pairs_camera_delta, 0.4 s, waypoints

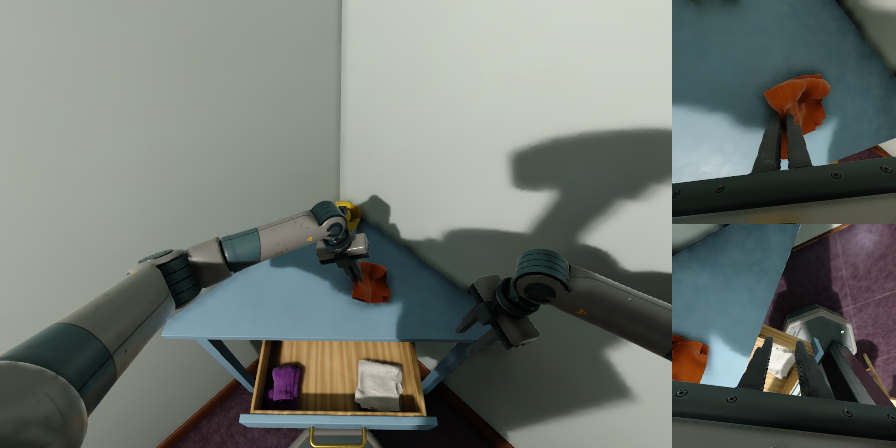R 299 261 653, -13 68 72, 24 73 -64, 35. L 60 153 838, 31 62 72, 95 -18 -25, 9. Base. Head 0 49. Camera 1596, 0 -66 -75

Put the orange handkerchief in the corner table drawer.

R: position x=+0 y=+0 z=+0 | L: position x=-13 y=-3 z=-86 rotation rx=-0.8 ry=+5.1 rz=-4.8 grip=-4 | base forward=+0 left=+0 turn_left=+0.0
